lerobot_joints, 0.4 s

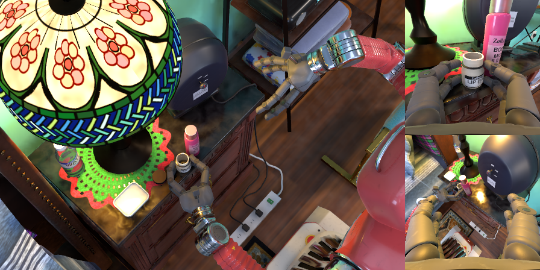R joints 62 36 -27 131 67 -90 120, 517 -91 263, 50 58 -64, 66 -74 -16, 126, tips 18 -74 147, 18 74 147, -18 74 147, -18 -74 147. L joints 6 0 2 112 -126 37 -141, 597 141 26, 88 -46 -10, -46 -89 0, 40, tips 18 27 146, 18 -29 146, -18 -30 146, -18 29 147. Torso joints 277. Camera 141 517 1589, 28 -28 -92, -74 -68 -2
{"right_j1.pos": 61.7, "right_j2.pos": 35.7, "right_j3.pos": -26.9, "right_j4.pos": 130.7, "right_j5.pos": 66.8, "right_j6.pos": -90.3, "right_j7.pos": 119.7, "right_grip.pos": 100, "right_thumb_x.pos": 18.4, "right_thumb_y.pos": -73.8, "right_thumb_z.pos": 146.7, "right_index_x.pos": 18.4, "right_index_y.pos": 73.6, "right_index_z.pos": 146.7, "right_middle_x.pos": -18.4, "right_middle_y.pos": 73.6, "right_middle_z.pos": 146.7, "right_ring_x.pos": -18.4, "right_ring_y.pos": -73.6, "right_ring_z.pos": 146.7, "left_j1.pos": 5.5, "left_j2.pos": -0.3, "left_j3.pos": 1.5, "left_j4.pos": 111.6, "left_j5.pos": -125.6, "left_j6.pos": 36.7, "left_j7.pos": -141.5, "left_grip.pos": 32, "left_thumb_x.pos": 18.4, "left_thumb_y.pos": 27.4, "left_thumb_z.pos": 146.4, "left_index_x.pos": 18.4, "left_index_y.pos": -28.9, "left_index_z.pos": 146.2, "left_middle_x.pos": -18.4, "left_middle_y.pos": -30.4, "left_middle_z.pos": 146.2, "left_ring_x.pos": -18.4, "left_ring_y.pos": 29.1, "left_ring_z.pos": 146.5, "t1.pos": 276.8}

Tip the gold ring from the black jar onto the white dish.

{"right_j1.pos": 61.7, "right_j2.pos": 35.7, "right_j3.pos": -26.9, "right_j4.pos": 130.7, "right_j5.pos": 66.8, "right_j6.pos": -90.3, "right_j7.pos": 119.7, "right_grip.pos": 100, "right_thumb_x.pos": 18.4, "right_thumb_y.pos": -73.8, "right_thumb_z.pos": 146.7, "right_index_x.pos": 18.4, "right_index_y.pos": 73.6, "right_index_z.pos": 146.7, "right_middle_x.pos": -18.4, "right_middle_y.pos": 73.6, "right_middle_z.pos": 146.7, "right_ring_x.pos": -18.4, "right_ring_y.pos": -73.6, "right_ring_z.pos": 146.7, "left_j1.pos": 5.5, "left_j2.pos": -0.3, "left_j3.pos": 1.5, "left_j4.pos": 111.6, "left_j5.pos": -125.6, "left_j6.pos": 36.7, "left_j7.pos": -141.5, "left_grip.pos": 16, "left_thumb_x.pos": 18.4, "left_thumb_y.pos": 26.0, "left_thumb_z.pos": 146.6, "left_index_x.pos": 18.4, "left_index_y.pos": -23.6, "left_index_z.pos": 146.2, "left_middle_x.pos": -18.4, "left_middle_y.pos": -30.7, "left_middle_z.pos": 146.4, "left_ring_x.pos": -18.4, "left_ring_y.pos": 27.1, "left_ring_z.pos": 146.6, "t1.pos": 276.8}
